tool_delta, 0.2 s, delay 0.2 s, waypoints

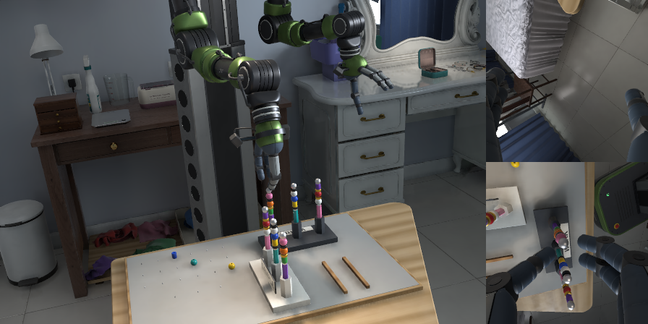R 18 473 1086, -6 97 22, -25 -22 94, 24, tips 0 -21 146, 12 20 146, -12 20 146. L 358 424 1515, 38 76 -53, -40 65 64, 126, tips 0 75 145, 12 -74 147, -12 -74 147. Base. Camera 670, -3 37 93, 100 9 0

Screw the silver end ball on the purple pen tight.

R500499504500500500501t500500500i500500500m500500500 L500500499500500500500 B500500500
